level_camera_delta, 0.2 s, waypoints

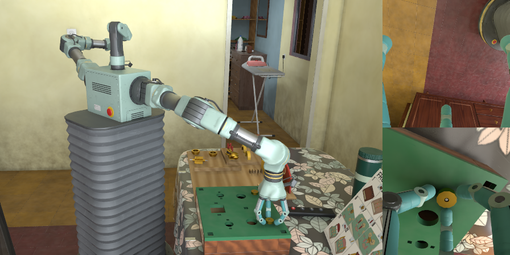R 273 642 1005, 1 100 0, -7 0 -100, 33, tips 0 -25 147, 21 12 146, -21 12 146. L -465 399 2139, 0 100 0, 73 0 -68, 142, tips 0 82 147, 71 -41 147, -71 -41 147. Base. Camera 737, 0 30 95, 100 -1 0

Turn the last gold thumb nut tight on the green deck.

R500500500500431500501t500501500i500500500m500500500 L500500500500500500500 B500500500
